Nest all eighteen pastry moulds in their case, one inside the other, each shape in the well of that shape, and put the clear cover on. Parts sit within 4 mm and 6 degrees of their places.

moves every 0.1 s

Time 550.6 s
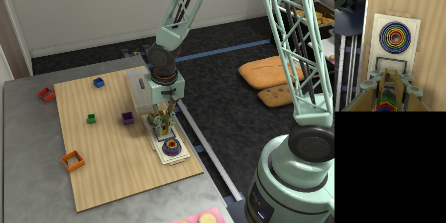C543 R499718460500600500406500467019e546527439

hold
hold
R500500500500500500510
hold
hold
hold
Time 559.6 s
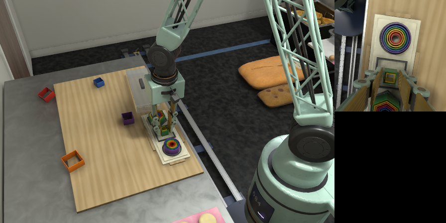C543 R499717460500600500406500467038e546527439

R500491500
R497484503500499500514
R486480514500498500500
R474483526500497500500
R466490535500496500500
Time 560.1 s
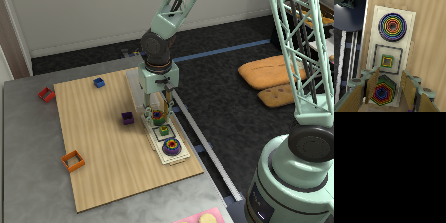C543 R494710465500600500407500464052e550525439

R463496538500496500500
R461500540500495500500
R460500540501495500500
R460501541501495501500
R461501540502496501500
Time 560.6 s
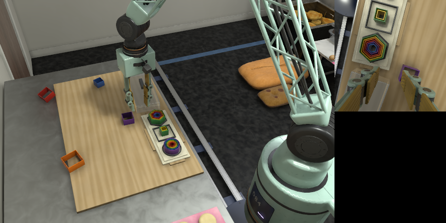C543 R473709488501600499410500456052e539533451

R461501541502496501500
R461501539502495502500
R461501541502495502500
R461501540501495502500
R460501540501495502500
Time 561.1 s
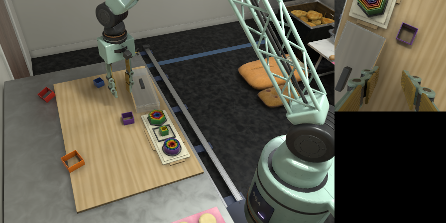C543 R453709510501600498415500448052e528544463

R461501540502496502500
R461501540502496502500
R460501540502495502500
R461502540502495502500
R462502538502496502500
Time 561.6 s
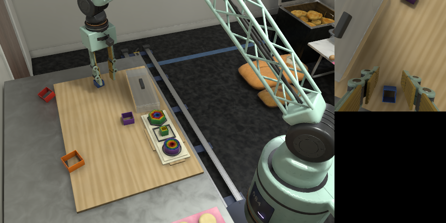C543 R434709531501600499419500441052e516558475

R468504533502497502500
R474505526502497502500
R482505517
R489505510501499502500
hold
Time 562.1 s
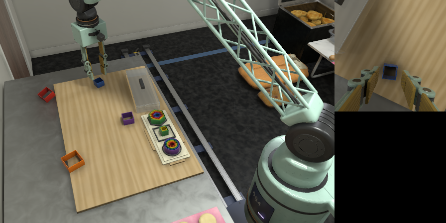C543 R424711542501600499421500438052e509570483

hold
hold
R499500500
R500502500
R500507500
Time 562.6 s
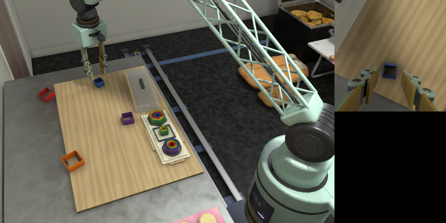C543 R424711542500600500421500438052e509569483

R500513500
R500520500
R500521500
R500517500
R500510500
